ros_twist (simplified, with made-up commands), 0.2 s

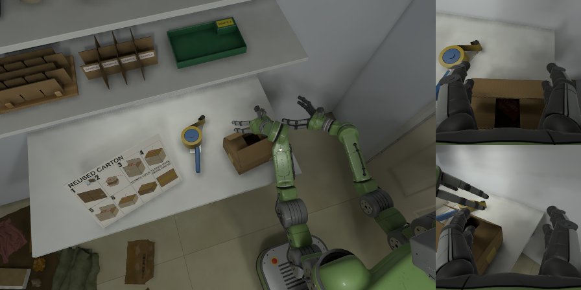R 723 -53 230, 79 57 -24, 59 -81 0, 126, tips 19 -74 146, 18 74 146, -18 74 147, -18 -74 146. L 753 146 212, 70 10 -71, 14 -99 -1, 126, tips 19 74 146, 18 -74 147, -18 -74 147, -18 74 147. Base. Camera 197 505 1335, 39 -15 -91, -33 -95 1

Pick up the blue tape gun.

right_twist: {linear: {x: -0.001, y: 0.020, z: 0.002}, angular: {x: -0.02, y: 0.00, z: 0.00}}
right_gripper: {position: 0.126}
right_thumb: {thumb_x: 0.000, thumb_y: 0.000, thumb_z: 0.000}
right_index: {index_x: 0.000, index_y: 0.000, index_z: 0.000}
right_middle: {middle_x: 0.000, middle_y: 0.000, middle_z: 0.000}
right_ring: {ring_x: 0.000, ring_y: 0.000, ring_z: 0.000}
left_twist: {linear: {x: -0.001, y: 0.020, z: -0.002}, angular: {x: -0.02, y: 0.00, z: 0.00}}
left_gripper: {position: 0.126}
left_thumb: {thumb_x: 0.000, thumb_y: 0.000, thumb_z: 0.000}
left_index: {index_x: 0.000, index_y: 0.000, index_z: 0.000}
left_middle: {middle_x: 0.000, middle_y: 0.000, middle_z: 0.000}
left_ring: {ring_x: 0.000, ring_y: 0.000, ring_z: 0.000}
cmd_vel: {linear: {x: 0.000, y: 0.009}, angular: {z: 0.01}}
